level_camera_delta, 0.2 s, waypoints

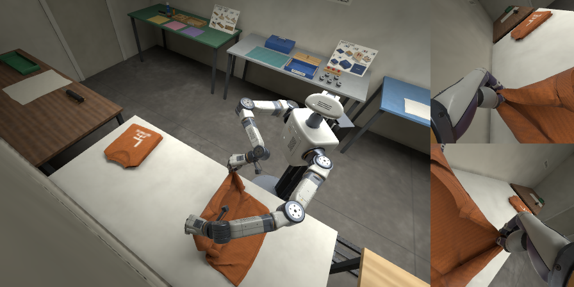R 161 974 593, -18 98 1, -98 -18 5, 0, tips 17 42 124, 22 53 126, 4 47 125, -12 47 122, -28 49 110. L -38 976 282, -16 98 8, 89 17 -41, 0, tips 12 -44 123, 21 -50 126, 2 -51 127, -12 -46 121, -27 -49 109. Base. Camera 1183, 5 77 63, 100 -7 0

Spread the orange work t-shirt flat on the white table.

R499500502500500500500t503538478i496475487m501490494r500500500l500500500 L499500502500500500500t509464479i497524488m503514492l500499500 B544463499
